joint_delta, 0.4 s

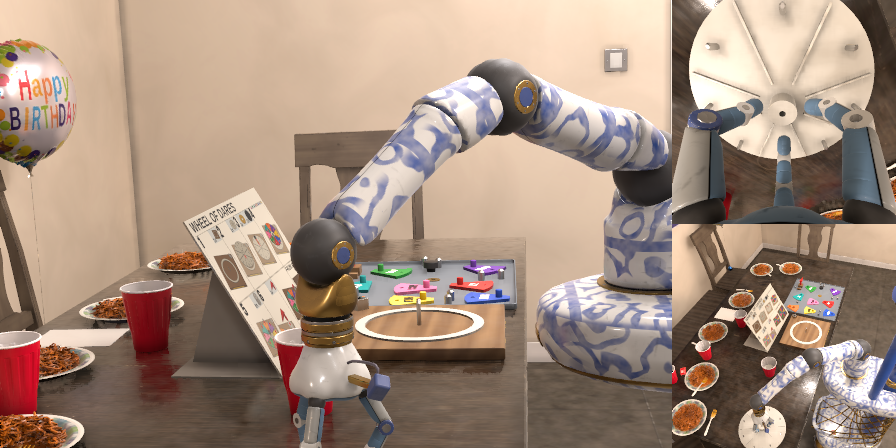R joints -47 62 0 62 0 55 32, 472 444 819, 0 1 -100, 96 26 0, 54, tips 0 -36 146, 30 18 147, -30 18 147. Torso joints 538. Base. Camera 268 1607 1292, 16 -97 -16, -99 -15 -5

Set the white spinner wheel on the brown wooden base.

R502520500500500479498499t500500500i500500500m500500500 B500500500
